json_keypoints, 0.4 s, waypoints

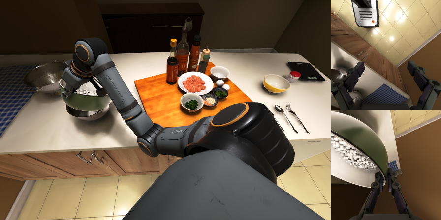R 611 -74 273, 49 49 -72, -43 86 28, 8. L 403 338 379, 0 0 -100, 0 100 0, 106. Camera 107 -55 639, 41 -45 -79, -74 -67 0
{"right": {"points": [552.6, -132.0, 360.2, 617.2, -85.7, 269.2, 605.1, -61.6, 277.2]}, "left": {"points": [403.7, 337.6, 499.0, 403.4, 400.8, 379.1, 403.4, 274.8, 378.9]}}

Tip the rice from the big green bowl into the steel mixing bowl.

{"right": {"points": [584.0, -81.2, 373.6, 636.6, -9.1, 292.8, 625.1, 5.6, 301.0]}, "left": {"points": [402.6, 338.3, 499.1, 402.5, 401.4, 379.2, 402.5, 275.4, 379.1]}}
